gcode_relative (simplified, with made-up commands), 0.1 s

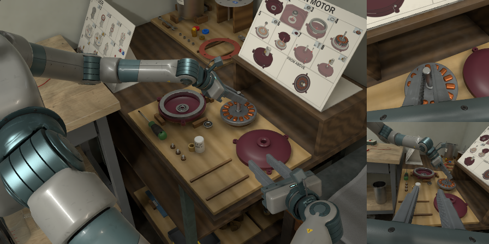R 563 -234 252, 20 95 -26, 98 -20 0, 40. L 802 146 106, 71 -19 -67, -26 -97 0, 15. Base. Camera 50 -782 1055, 36 66 -66, 84 -54 -8

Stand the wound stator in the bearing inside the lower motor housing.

T2 G91 G1 X-0.7 Y-0.5 Z1.1 A0.0 B0.0 C0.0 S0.0
